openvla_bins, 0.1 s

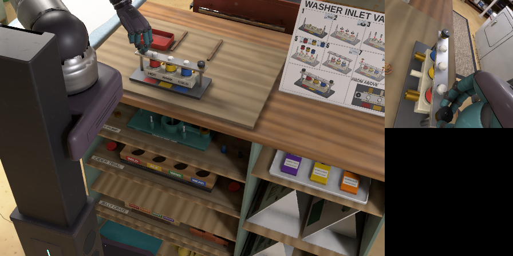R -165 -262 1527, -3 73 68, 72 49 -49, 16, tips 15 30 124, 23 62 125, 6 60 125, -10 42 56, -22 41 51. Base. Camera 1856, 3 -73 -68

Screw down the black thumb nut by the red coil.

128 128 128 127 147 146 4 128 128 128 128 128 128 128 128 128 128 128 128 128 128 128 128 128 128
